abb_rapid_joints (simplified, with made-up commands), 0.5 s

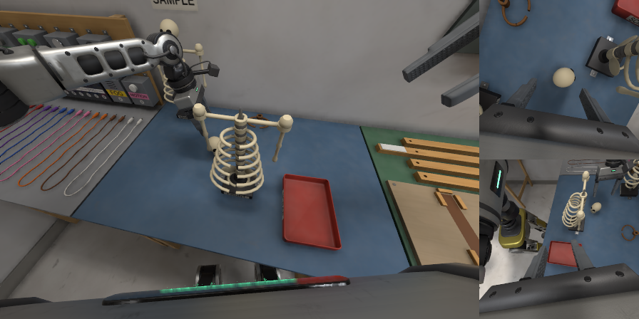R joints 123 84 -87 116 -36 95 -47, 286 -246 378, -6 64 -77, 100 9 0, 46. L joints 91 26 -95 75 -76 74 -49, 525 76 136, -3 -28 -96, -100 8 0, 84. Torso joints 406. Base. Head -4 53. Camera 114 -5 471, 60 -4 -80, -7 -100 0
T_ROB_R: MoveAbsJ [123.1,84.1,-87.2,116.2,-36.3,94.5,-47.1], v10, fine, tool0;
T_ROB_R: g_MoveTo 45.9;
T_ROB_L: MoveAbsJ [90.6,26.3,-95.4,74.9,-75.6,74.1,-48.5], v10, fine, tool0;
T_ROB_L: g_MoveTo 83.7;
Set_torso [405.9];
Set_base [0.0,0.0,0.0];
Set_head [-3.7,52.8];

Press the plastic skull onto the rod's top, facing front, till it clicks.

T_ROB_L: MoveAbsJ [88.1,25.8,-97.6,78.8,-79.4,70.4,-44.9], v80, fine, tool0;
T_ROB_L: g_MoveTo 86.7;
Set_base [0.0,0.1,0.0];
Set_head [-3.7,52.7];
